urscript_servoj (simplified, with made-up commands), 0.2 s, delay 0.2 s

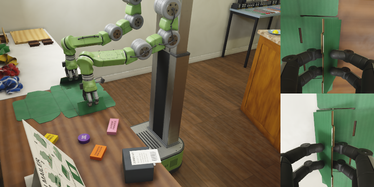R joints -7 -7 67 34 32 -116 -45, 527 -169 34, 0 -11 -99, 0 99 -11, 1, tips 19 -13 129, 18 5 131, -18 4 131, -18 -13 129. L joints -6 -7 69 31 32 -114 -47, 527 176 35, -1 11 -99, 1 99 11, 1, tips 19 12 128, 18 -5 131, -18 -5 130, -18 13 129. Torso joints 738. Base. Camera 912 1332 800, -45 -74 -50, -87 50 3
right: servoj([-0.1244, -0.1232, 1.1619, 0.5921, 0.5653, -2.0186, -0.7851])
right: rq_move(253)
right: set_thumb([0.019, -0.013, 0.129])
right: set_index([0.018, 0.005, 0.131])
right: set_middle([-0.018, 0.004, 0.131])
right: set_ring([-0.018, -0.013, 0.129])
left: servoj([-0.1075, -0.1301, 1.1995, 0.5455, 0.5542, -1.9968, -0.8158])
left: rq_move(254)
left: set_thumb([0.019, 0.012, 0.128])
left: set_index([0.018, -0.005, 0.131])
left: set_middle([-0.018, -0.005, 0.130])
left: set_ring([-0.018, 0.013, 0.129])
set_torso([0.738])
set_base([0.000, 0.000, 0.0000])

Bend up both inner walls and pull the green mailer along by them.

right: servoj([-0.0341, -0.1511, 1.2037, 0.5904, 0.7949, -2.0048, -0.8638])
right: rq_move(245)
right: set_thumb([0.019, -0.015, 0.128])
right: set_index([0.018, 0.007, 0.130])
right: set_middle([-0.018, 0.007, 0.130])
right: set_ring([-0.018, -0.014, 0.129])
left: servoj([-0.0151, -0.1544, 1.2355, 0.5400, 0.7832, -1.9840, -0.8999])
left: rq_move(246)
left: set_thumb([0.019, 0.014, 0.128])
left: set_index([0.018, -0.007, 0.130])
left: set_middle([-0.018, -0.006, 0.129])
left: set_ring([-0.018, 0.014, 0.130])
set_base([0.000, 0.000, 0.0001])
